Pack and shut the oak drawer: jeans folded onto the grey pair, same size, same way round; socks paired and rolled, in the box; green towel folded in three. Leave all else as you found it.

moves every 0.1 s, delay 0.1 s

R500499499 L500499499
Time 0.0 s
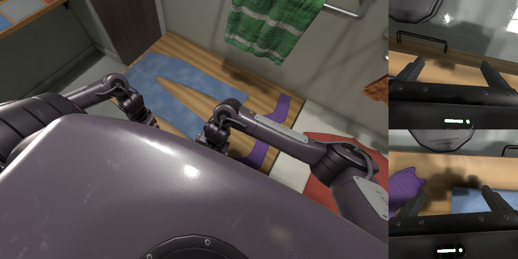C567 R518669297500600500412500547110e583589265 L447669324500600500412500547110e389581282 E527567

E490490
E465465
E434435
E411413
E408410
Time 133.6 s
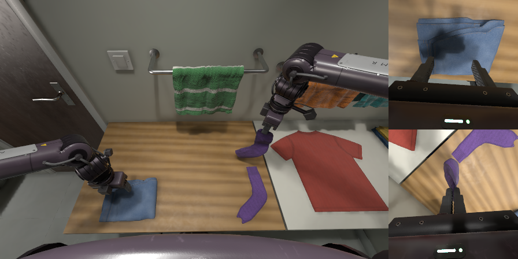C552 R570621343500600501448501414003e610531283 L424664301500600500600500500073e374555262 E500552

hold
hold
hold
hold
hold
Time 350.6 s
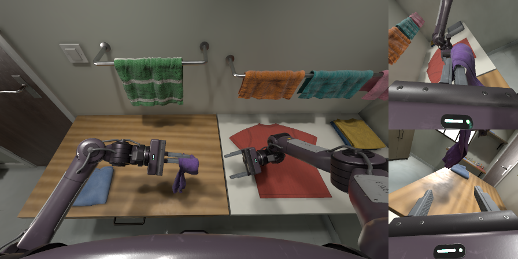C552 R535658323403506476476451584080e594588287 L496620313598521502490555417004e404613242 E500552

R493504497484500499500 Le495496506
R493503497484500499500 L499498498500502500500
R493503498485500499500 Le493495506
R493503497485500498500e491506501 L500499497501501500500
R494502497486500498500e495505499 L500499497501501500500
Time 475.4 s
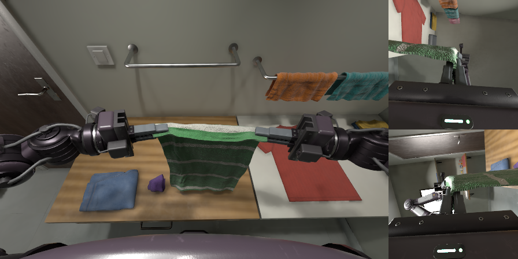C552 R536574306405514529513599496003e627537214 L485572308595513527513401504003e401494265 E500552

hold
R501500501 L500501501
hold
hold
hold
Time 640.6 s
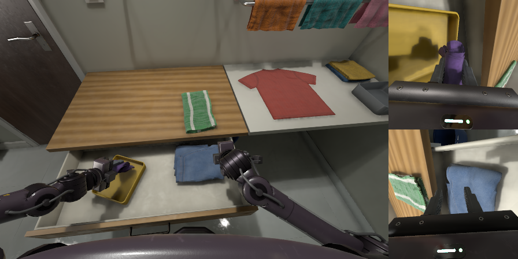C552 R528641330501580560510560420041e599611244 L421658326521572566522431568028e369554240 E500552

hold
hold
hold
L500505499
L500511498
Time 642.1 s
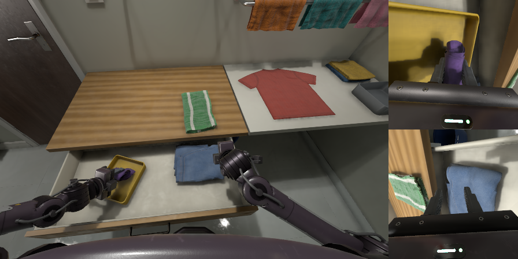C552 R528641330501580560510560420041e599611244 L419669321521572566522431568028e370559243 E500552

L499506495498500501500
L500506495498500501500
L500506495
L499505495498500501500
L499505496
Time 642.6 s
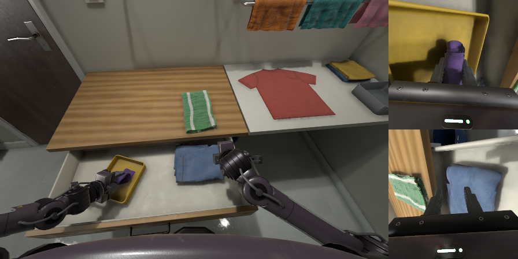C552 R528641330501580560510560420041e599611244 L419673318521575563523433571028e370560244 E500552

L499504497499500500500
L500503497499500500500e501501506
hold
hold
hold
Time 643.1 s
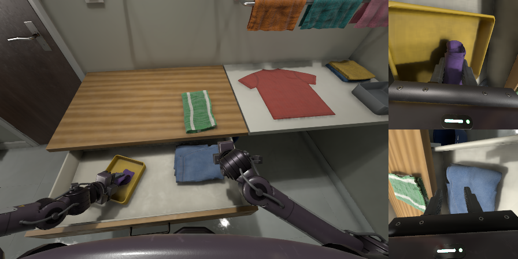C552 R528640330501580560510560420041e599611244 L418674318520575562523434572028e370560245 E500552

hold
hold
L501499500498500501500
L501500500495500502500
L501500500494500502500
L501500500494500502503
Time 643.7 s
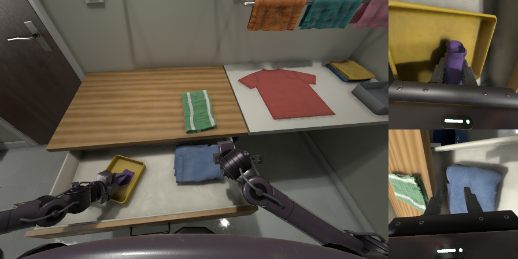C552 R528640330501580560510560420041e599611244 L418675318519579559524438575028e370560246 E500552

L501500500494500502500
L501500500494500502505
L501499500494500502500
L501499500494500502507
L501499500495500502500
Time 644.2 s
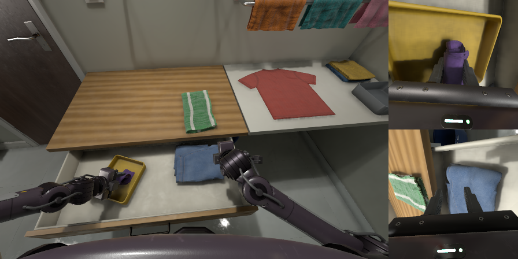C552 R528640330501580560510560420041e599611244 L418675318516586548526449582035e370560247 E500552

L500499501497500501505
L501499501498500501500
L501498501498500501507
L502498502498500501500
L502498502497500501508
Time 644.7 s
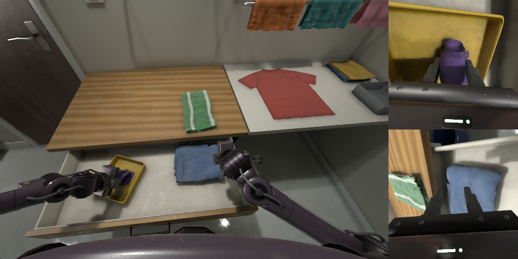C552 R528640330501580560510560420041e599611244 L419675319514589544527454584047e371560249 E500552

L502497503497500501500
L501497503498500501509
L501498503498500501500
L502498504498500501511
L502497504497500501500
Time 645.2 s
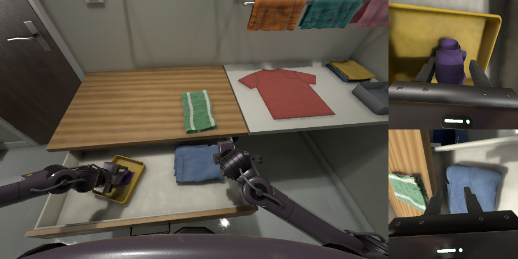C552 R528640330501580560510560420041e599611244 L419674321513591540528458586071e371561251 E500552

L503497504497500501512
L503497504498500501500
L502497504498500501500
L501498503
hold
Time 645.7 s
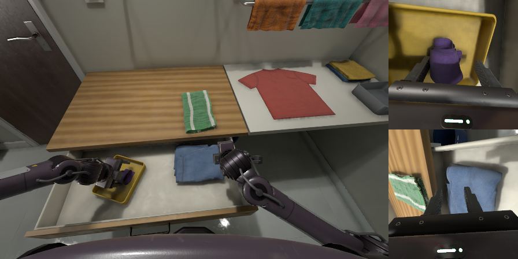C552 R528640330501580560510560420041e599611244 L420673323511593536529462588087e372562254 E500552

hold
hold
hold
L501499499
hold
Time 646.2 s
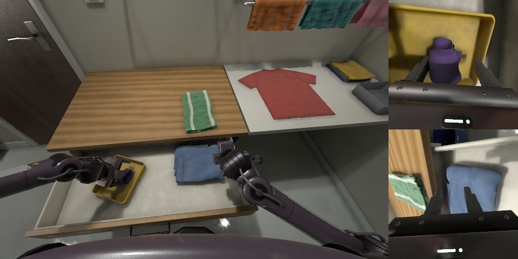C552 R528640330501580560510560420041e599611244 L420673324511593536529462588087e372562254 E500552

hold
hold
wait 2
L501498501499500500500
L502497503
L503496504
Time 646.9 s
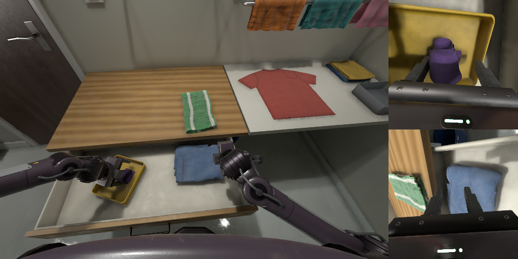C552 R528640330501580560510560420041e599611244 L420673324512593535529463588087e372562255 E500552

L502496504499500501500
L502496504
L502496504499500500500
L502496503499500500500
L502496504
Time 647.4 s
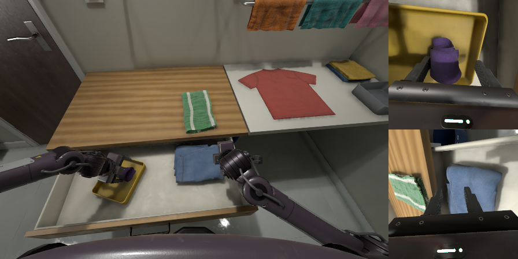C552 R528640330501580560510560420041e599611244 L421671327511594533529465589087e373562256 E500552

L502498502499500501500
L501499500
hold
hold
hold
L500498497501500499500
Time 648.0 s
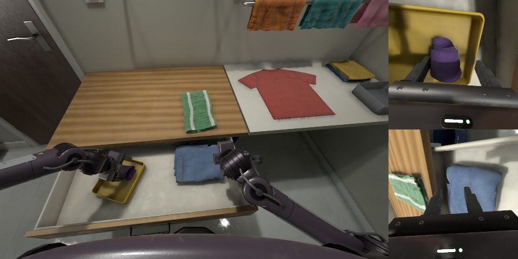C552 R528640330501580560510560420041e599611244 L421671327510594532529466589087e373562257 E500552

L499497496502500499503
L499497495
L500497495502500500505
L500497495502500500500
L499497495502500499500
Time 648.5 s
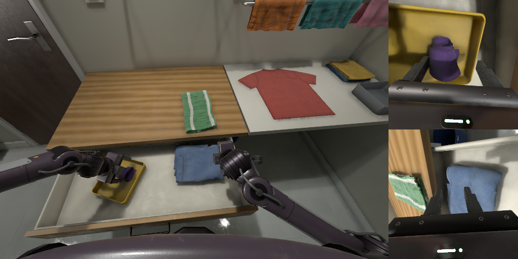C552 R528640330501580560510560420041e599611244 L421670326511593535529463588092e372561254 E500552

L499497494502500499500
L499497494502500500504
L499497495502500500500
L500497496
hold
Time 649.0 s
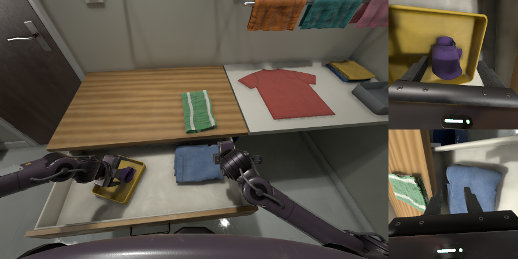C552 R528640330501580560510560420041e599611244 L420668323512592538528460587096e371559250 E500552

L500499499501500500500
L501499499
hold
hold
hold
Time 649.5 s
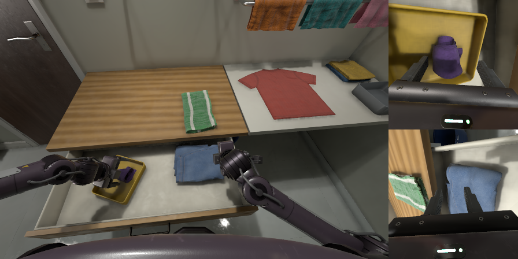C552 R528640330501580560510560420041e599611244 L420668323512591539528459587096e371559250 E500552

R497501502502500501507 L500491495501499500496
R493503504505500501513 L500483491502499499500
R492504505506500501500 L500479489502499499495
R493504505505499501519 L499480490502499499500
R492504504505499502500 L498481492502499500495
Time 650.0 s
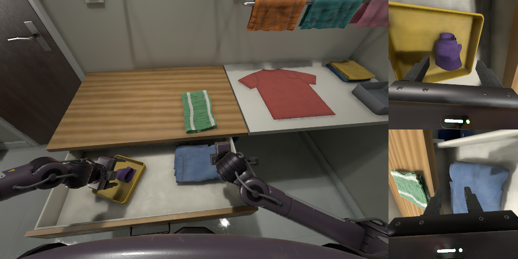C552 R525642332499575566510565425057e602606253 L419660319513590542526456586091e369554243 E500552

R492504504505500502510 L497481493502499500500
R492503505505500502500 L497482494502499499495
R492503505505499501506 L496482496503499499500
R493504504505499501500 L495482498504498499495
R493504504506500502506 L493482499506497499500
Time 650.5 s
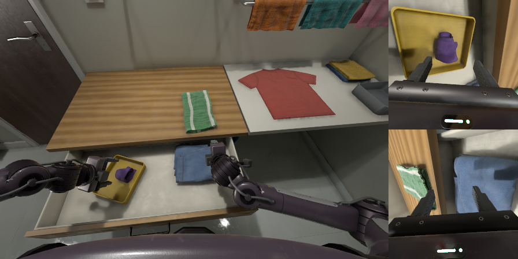C552 R520645336497569573508573432073e603601263 L417651316513588547523452584076e369548234 E500552

R492503504506500502500 L491483499507497499495
R492503505505499501506 L488484498506497499500
R492503504505499501500 L486484498506496499495
R493503504505500501506e492499512 L485483499507496499500
R493503505505500502500 L483484500507497498495e505491480
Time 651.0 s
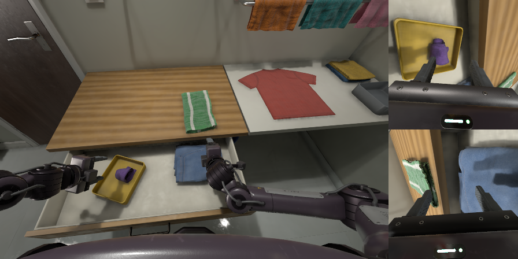C552 R516647339495561579507579439091e599600271 L410642316511581558516441579066e370541223 E500552

R493504505505500502506 L481484501506497498500e505492480
R492504504506499501500 L479484501506497499495
R493503504506499501506 L478485502507497499500
R493503504505500501500 L476486503507496499495
R493503504505500501500 L477486504506496499500
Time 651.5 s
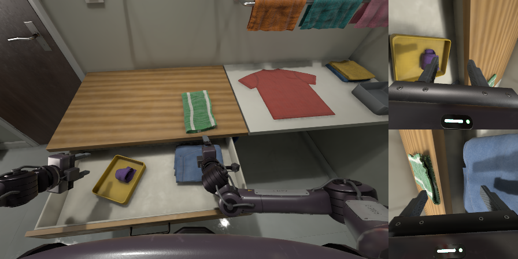C552 R512649342493552585505585448103e594602274 L398634318509573568510431572051e374536213 E500552

R496501502 L486491502504498500495
hold
L501499499500500500500
hold
hold
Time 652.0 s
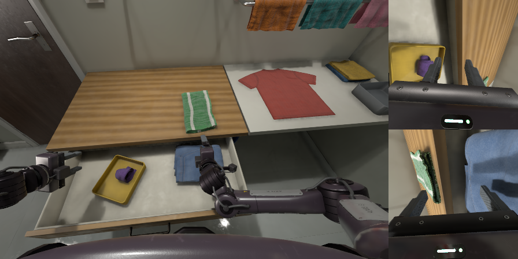C552 R511650343492550586505587450103e592602275 L394632318508571570508429570046e374535212 E500552

R499500514
R498500529
R498501534501500501500
R498502530
R498501526
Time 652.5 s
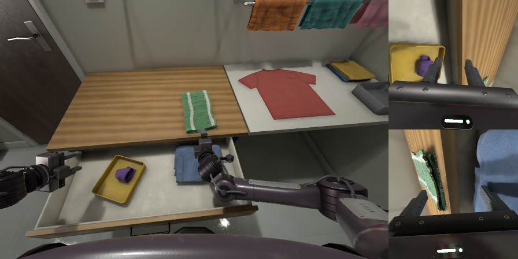C552 R509650356492549587504587451103e591603276 L394632318508571570508429570046e374535212 E500552

R498501522
R499502518501500500500 L501499499
R500502515501500500496
R500502512
R500503510501500500494
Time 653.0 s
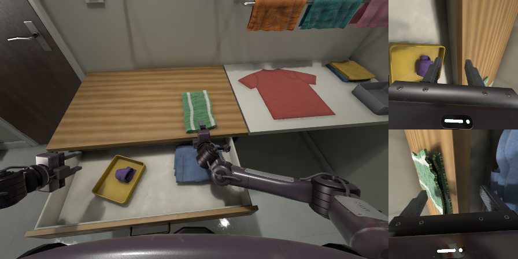C552 R508652366492549587504587452103e587603277 L394632318508571570508429570046e374535212 E500552

R500505508e495499505
R500505508501500500500
R499505506
R500504503501500501494
R501503501
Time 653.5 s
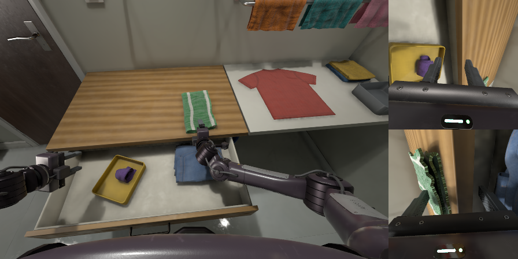C552 R508655370492547588504588453091e585604279 L394632318508571570508429570046e374535211 E500552

R501503500500500500494
hold
R500502499
hold
hold
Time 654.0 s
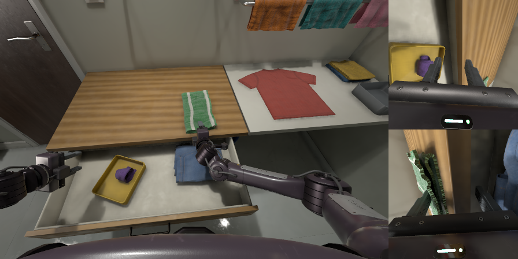C552 R508656371493547588504588453085e584604279 L394632318508571570508429570046e374535212 E500552

R501500499
R501500499500499500497
hold
hold
R501501498
hold
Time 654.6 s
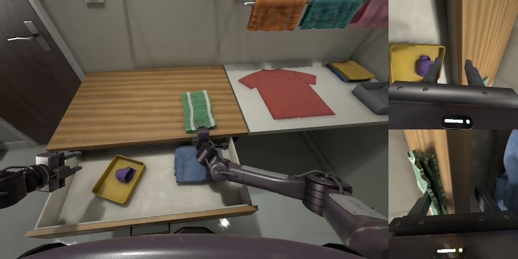C552 R508656371492547588504588454083e584604279 L394632319508571570508429570046e374535212 E500552

R501502497
R501502496
R501501494500500500500
R502501493
R502502493501500500500
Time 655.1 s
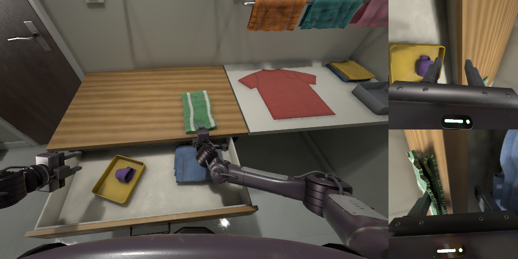C552 R508656369492546588504589454083e585604278 L394632319508571570508429570046e374535212 E500552

R502502493
R502501491501500500500
R502501490
hold
R502502497500501500500
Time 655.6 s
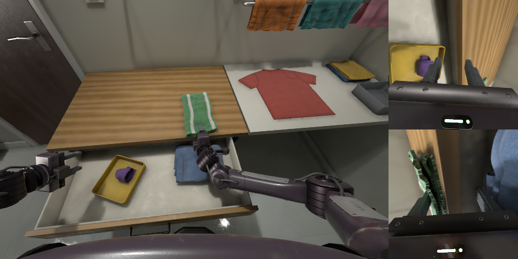C552 R508656366491544589504590456083e586604277 L394632319508571570508429570046e374535212 E500552

hold
hold
R502501494501500500500
R502501490
R503501488501500500500
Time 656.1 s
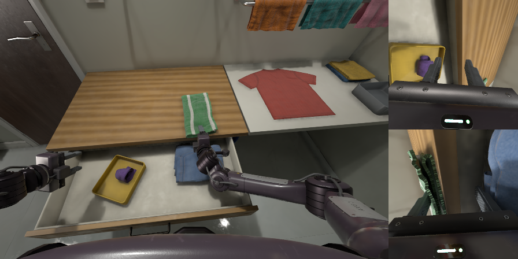C552 R508656364492542590503591458083e586605277 L394632319508571570508429570046e374535212 E500552

R503501488502500499500
R502501488
R501502488501500500500
R502502488501500501500
R503501488501500500500
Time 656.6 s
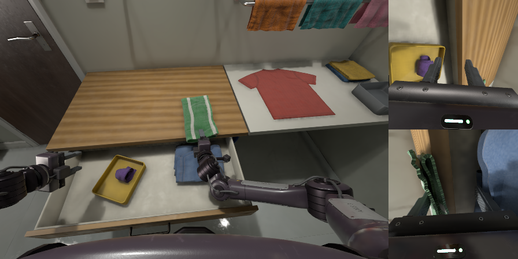C552 R509656359492539592503592461083e586605276 L394632319508571570508429570046e374535212 E500552

R503501487501500500500
R502501488502500500500
R501501492
hold
hold
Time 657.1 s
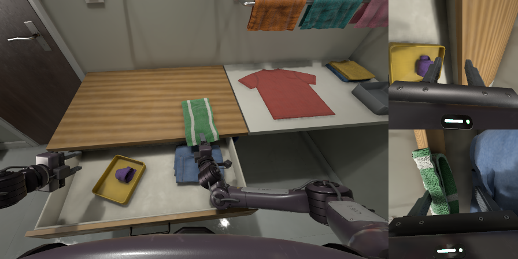C552 R510657355492537593503593464083e586606275 L394632319508571570508429570046e374535212 E500552

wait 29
R500496503500500500497
R500491508501500500500
R500488509503500500494
R500488506503500501500e499496506
R500489502503500501500
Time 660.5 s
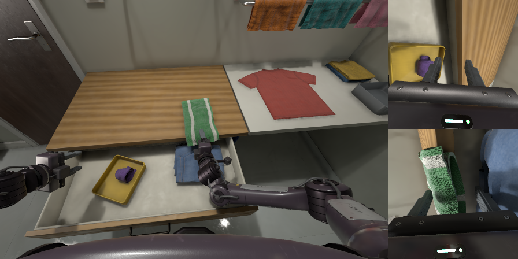C552 R509653358491534594503594466076e586605276 L394632319508571570508429570046e374535212 E500552

R501490501504500500494
R501491498504500500500
R502492495504500501494
R502493493504500501500
R502493493504500500494
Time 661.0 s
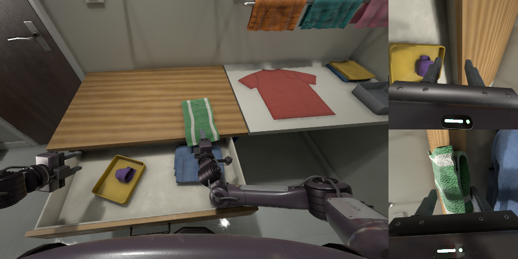C552 R509648357491527596502596473064e586605276 L394632319508571570508429570046e374535212 E500552

R501493493504500500500
R501493493504500501494
R501494494503500501500
R501496495502500500494
hold
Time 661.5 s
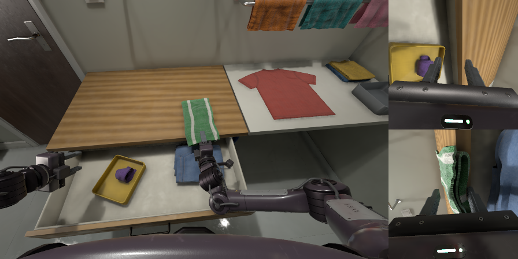C552 R510645354491521597502598479046e586606276 L394632319508571570508429570046e374535212 E500552

R501500500501500500494
R501500503
R500500504500500500494
R500500506
R500501506
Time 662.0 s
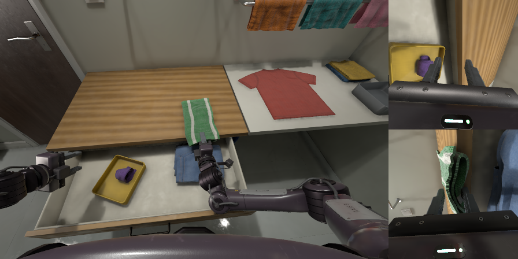C552 R509646356491521597502598479034e585606276 L394632319508571570508429570046e374535212 E500552

R500500504
hold
R501499499
R501500499500500501497
R501500499500500501497
R501499499500500500497
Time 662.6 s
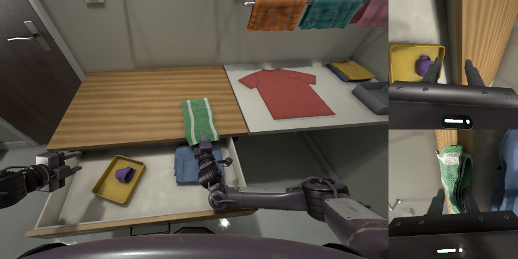C552 R509646357491521597502598479034e585606276 L394632319508571570508429570046e374535212 E500552

R501499499500500500497
R501499499500500500495
R501500499
R501502499499500500495
R500503498
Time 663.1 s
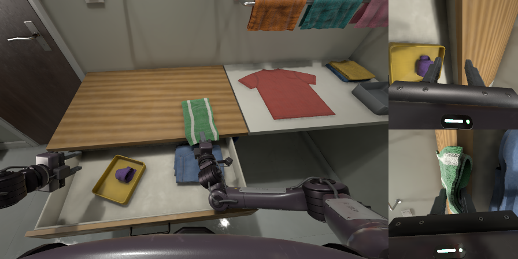C552 R509646357491521597502598479022e585606276 L394632319508571570508429570046e374535212 E500552

R500502498499500500495
R501501498498500500500
R501501498498500500495
R501501499
R501500499500500500497
